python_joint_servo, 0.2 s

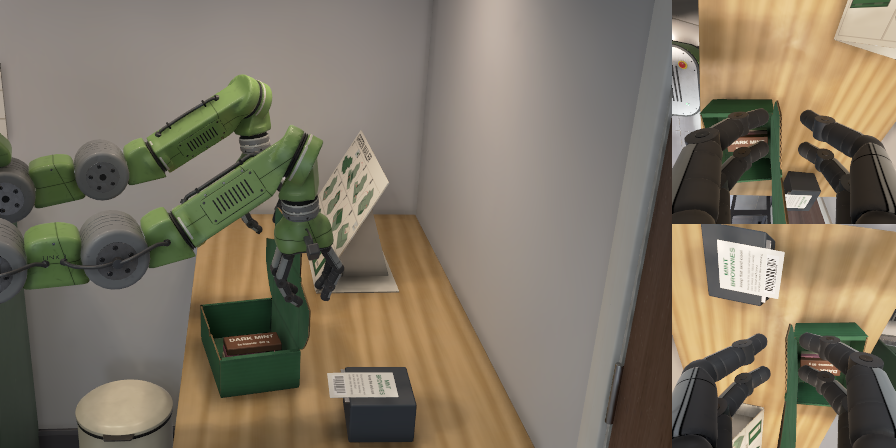R joints -11 40 38 44 65 -147 -113, 663 -57 223, 13 12 -98, -99 -10 -14, 30, tips 19 -23 147, 18 23 146, -18 22 146, -18 -22 146. L joints 9 19 69 34 67 -148 -116, 619 257 223, 15 -9 -98, 98 18 13, 29, tips 18 23 147, 18 -23 146, -18 -23 147, -18 23 147. Torso joints 690. Base. Camera 481 -1338 861, 16 91 -37, 99 -16 4
right.servo_j([-0.197, 0.691, 0.659, 0.763, 1.140, -2.569, -1.972])
right.gripper.move(0.030)
right.move_thumb(0.019, -0.023, 0.147)
right.move_index(0.018, 0.023, 0.146)
right.move_middle(-0.018, 0.022, 0.146)
right.move_ring(-0.018, -0.022, 0.146)
left.servo_j([0.160, 0.328, 1.198, 0.586, 1.174, -2.590, -2.022])
left.gripper.move(0.029)
left.move_thumb(0.018, 0.023, 0.147)
left.move_index(0.018, -0.023, 0.146)
left.move_middle(-0.018, -0.023, 0.147)
left.move_ring(-0.018, 0.023, 0.147)
torso.move(0.690)
base.move(0.000, 0.000, 0.000)

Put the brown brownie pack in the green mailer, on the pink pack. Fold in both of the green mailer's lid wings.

right.servo_j([-0.206, 0.685, 0.631, 0.784, 1.113, -2.538, -1.990])
right.gripper.move(0.022)
right.move_thumb(0.019, -0.018, 0.147)
right.move_index(0.018, 0.019, 0.146)
right.move_middle(-0.018, 0.018, 0.146)
right.move_ring(-0.018, -0.018, 0.146)
left.servo_j([0.151, 0.310, 1.177, 0.616, 1.152, -2.565, -2.034])
left.gripper.move(0.020)
left.move_thumb(0.018, 0.018, 0.147)
left.move_index(0.018, -0.018, 0.146)
left.move_middle(-0.018, -0.018, 0.147)
left.move_ring(-0.018, 0.018, 0.147)
